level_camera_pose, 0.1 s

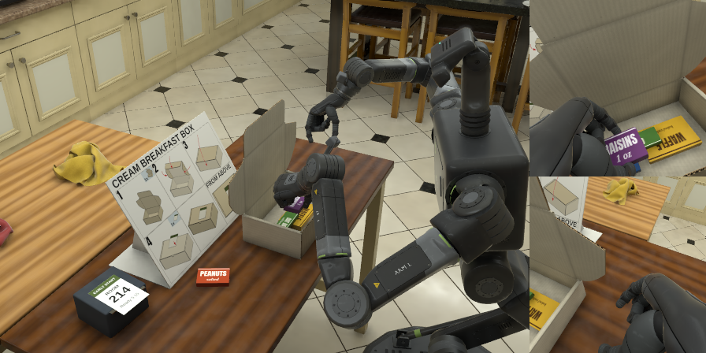R 165 816 1519, -2 87 -49, -91 19 38, 35, tips 15 12 124, 15 81 126, 7 43 74, -10 40 66, -22 39 59. L 72 844 1229, 15 93 35, 90 1 -43, 26, tips 15 -18 124, 15 -72 126, 6 -45 64, -10 -42 57, -22 -41 52. Base. Camera 969, 0 53 85, 100 1 0
R541704630498587451409519538035t500500500i500500500m500500500r500500500l500500500 L518711557515593535590501457026t500500500i500500500m500500500r500500500l500500500 B500500500

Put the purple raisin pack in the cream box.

R541704631498587451410519538035i500499500 L522712572516592535589502455011t500494499i500507498m500500501l501500500
